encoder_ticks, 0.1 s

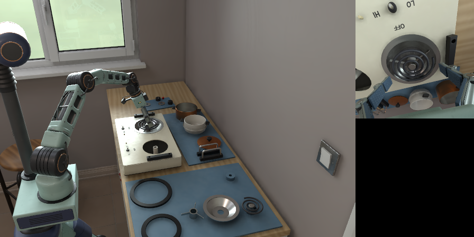R joints -64 52 -19 63 -1 54 54, 495 516 103, 34 0 -94, -1 100 0, 138. Torso joints 352. Base. Camera 253 -1064 1009, 22 84 -49, 97 -25 0
1315,2642,1828,2767,2036,2663,2662,138,352,0,0,2048

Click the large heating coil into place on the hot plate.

1315,2642,1828,2768,2036,2662,2661,111,352,0,0,2048
